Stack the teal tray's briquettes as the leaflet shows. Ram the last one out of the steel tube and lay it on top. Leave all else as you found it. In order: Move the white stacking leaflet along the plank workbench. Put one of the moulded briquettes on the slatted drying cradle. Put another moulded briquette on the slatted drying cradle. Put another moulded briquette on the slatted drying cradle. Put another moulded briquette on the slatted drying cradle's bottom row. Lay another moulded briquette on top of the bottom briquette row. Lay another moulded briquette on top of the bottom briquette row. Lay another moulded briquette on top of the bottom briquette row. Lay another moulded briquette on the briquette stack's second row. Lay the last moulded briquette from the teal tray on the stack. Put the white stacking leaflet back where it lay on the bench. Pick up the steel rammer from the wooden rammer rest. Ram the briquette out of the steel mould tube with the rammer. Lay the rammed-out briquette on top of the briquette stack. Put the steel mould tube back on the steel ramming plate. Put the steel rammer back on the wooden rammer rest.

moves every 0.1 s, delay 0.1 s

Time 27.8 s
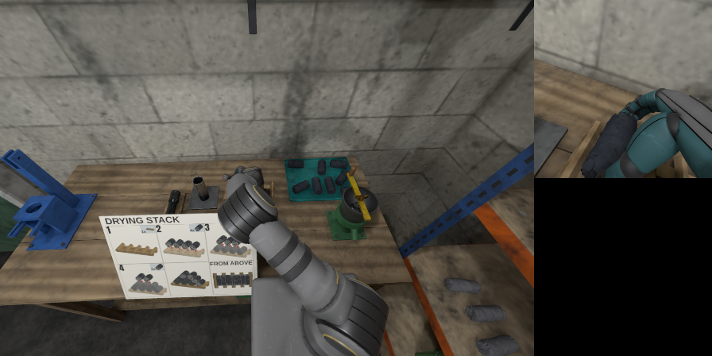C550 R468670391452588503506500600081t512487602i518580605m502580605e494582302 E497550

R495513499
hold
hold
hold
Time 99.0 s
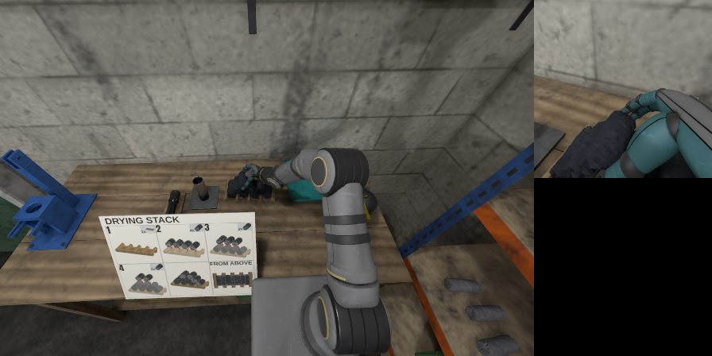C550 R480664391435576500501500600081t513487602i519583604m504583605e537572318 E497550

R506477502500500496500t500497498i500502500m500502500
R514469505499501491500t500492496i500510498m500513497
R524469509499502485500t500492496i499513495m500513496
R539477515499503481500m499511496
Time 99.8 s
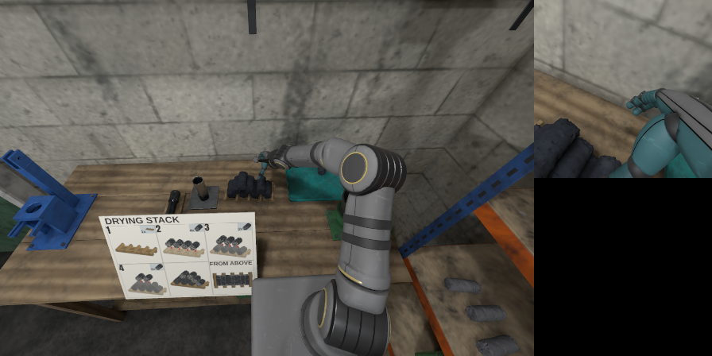C550 R501655398461592500505502600081t514480598i518597600m503597601e553569314 E497550

R561511524498503480500t501502501
R562512524499503480500t499501500
R562512524499503480500e508516509
R562513524499503480500
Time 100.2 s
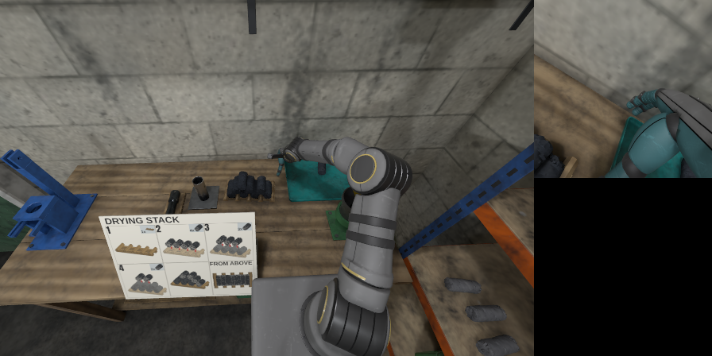C550 R522659406482598499509502600081t514482599i518597600m503597601e556574317 E497550

R562513524498503480500t499500500
R561513524498503480500
R561513524499503480500
R561513524499503481500
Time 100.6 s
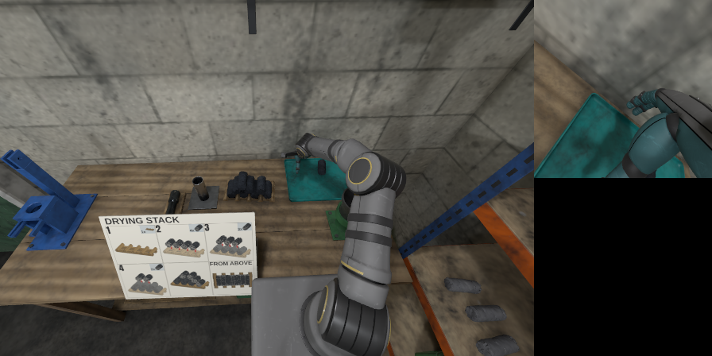C550 R542663413504600497513502599081t513482599i518597600m503597601e557581320 E497550

R560514524499503482500
R558516523499503483500
R553518521499502483500
R540519516500502486500
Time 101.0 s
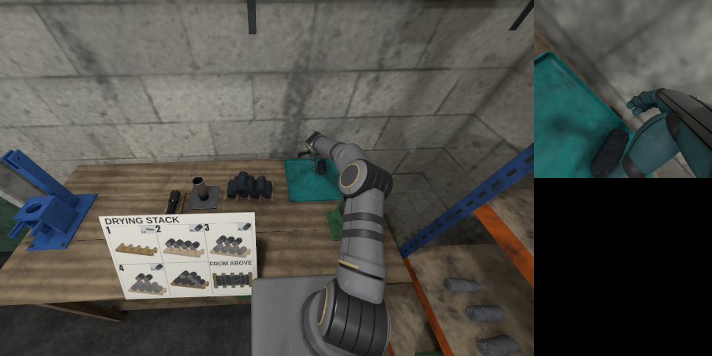C550 R562668420523597495516502599081t513482599i518597600m503597601e557591325 E497550

R527517511500501489500
R514512506500501493500
hold
hold
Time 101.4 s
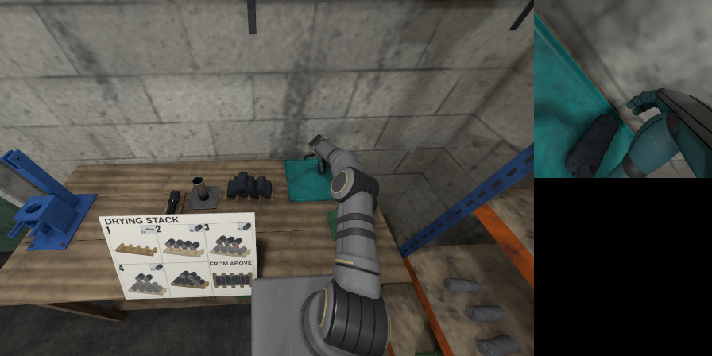C550 R569673423532594494518501598081t513482599i518597600m503597601e555599327 E497550

hold
R500500500
hold
R500505500
R501514500501501500500
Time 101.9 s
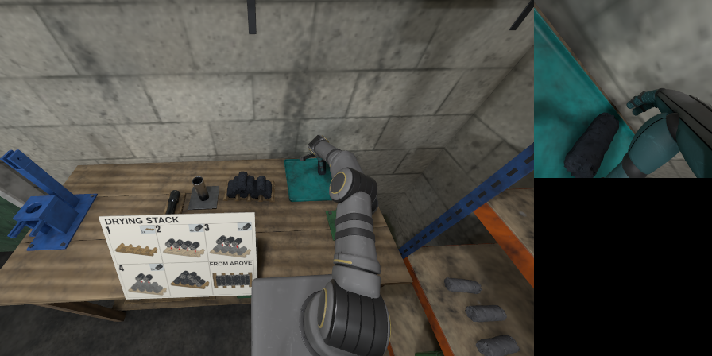C550 R569673423533594494518500598081t513482599i518597600m503597601e555599327 E497550

R501521500
R501524500
R500519500
hold
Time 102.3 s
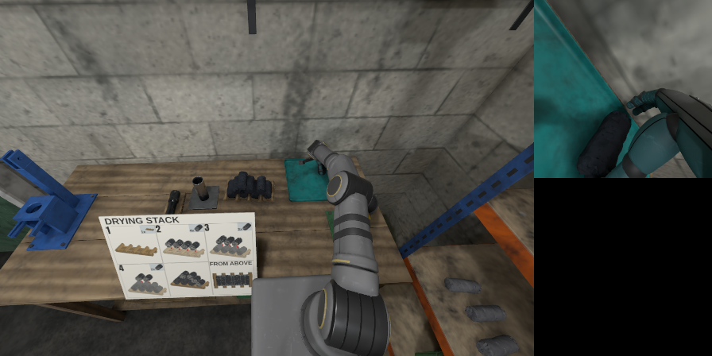C550 R569680423533594494519500598081t513482599i518597600m503597601e553604328 E497550

R500505500
hold
hold
hold
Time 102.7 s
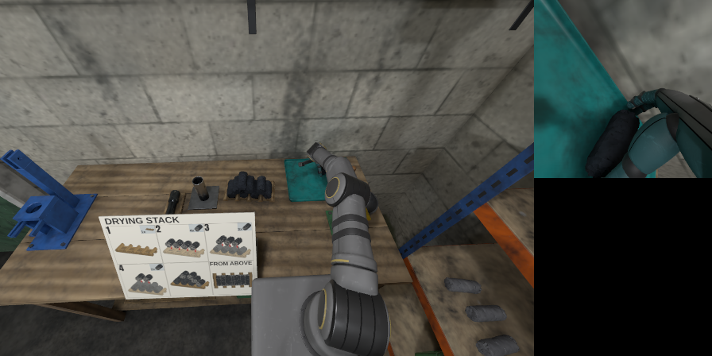C550 R569681423533594494519500598081t513482599i518597600m503597601e553605328 E497550

Rt497498500i500494503m500491504
Rt497504503i500485505m500486503
Rt498512505i500485504m500485502
Rt501512504i500485503m500485501
Rt502514503i500485502m500487501
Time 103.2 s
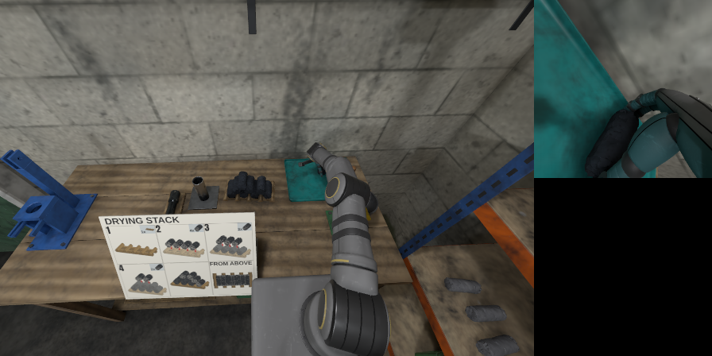C550 R569681423533594494519500598081t510486602i518584604m503584604e553605328 E497550

Rt501513502i500485501m500487500
Rt500517502i501485501m500486500
Rt500519502i501485501m500485499
hold
Ri500484501
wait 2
R500488500
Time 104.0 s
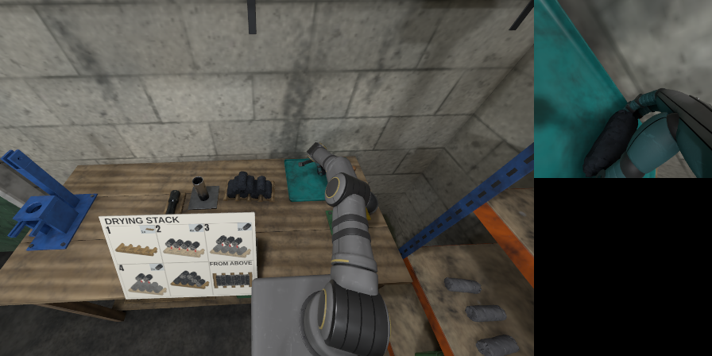C550 R569681423533594494519500598079t513491602i519582604m503582605e553605328 E497550

R500474499500500502500e509481496
R499456498501499507500
R495446495501498513500
R485444491502497519500
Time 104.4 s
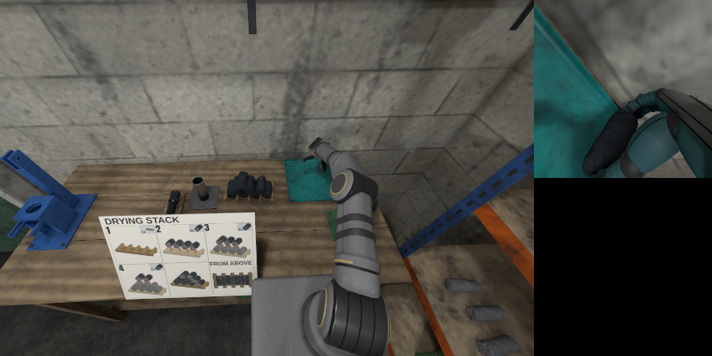C550 R569671423527596495518500598079t513491603i519582604m503582605e557596326 E497550

R474449486502496522500
R461461481502496523500
R450472476501496522500
R443484473501496521500e512473482
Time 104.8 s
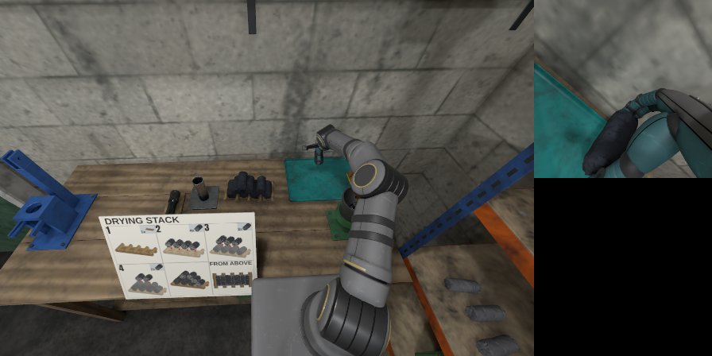C550 R557657418504600499514501599079t513491603i519583604m503582605e564583319 E497550

R440490471501496520500
R439494471501497520500
R438495471501497520500
R438496471501497520500
